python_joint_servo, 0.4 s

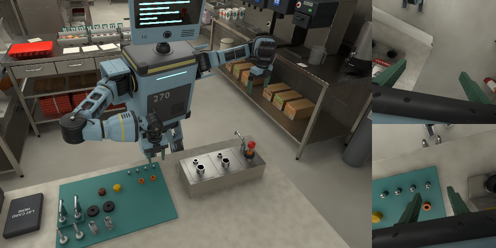R joints 95 54 -97 133 78 -84 92, 323 -210 72, 2 0 -100, 22 98 0, 53. L joints 133 75 -96 117 -71 108 -135, 341 383 297, 0 0 -100, 0 100 0, 110. Torso joints 503. Base. Camera 1089 -547 906, -67 44 -60, 54 84 2
right.servo_j([1.662, 0.941, -1.690, 2.320, 1.367, -1.465, 1.614])
right.gripper.move(0.053)
left.servo_j([2.313, 1.315, -1.673, 2.048, -1.241, 1.883, -2.362])
left.gripper.move(0.110)
torso.move(0.503)
base.move(0.000, 0.000, 0.000)

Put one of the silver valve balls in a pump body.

right.servo_j([1.654, 0.995, -1.692, 2.332, 1.375, -1.459, 1.571])
left.servo_j([2.314, 1.315, -1.673, 2.048, -1.241, 1.883, -2.361])
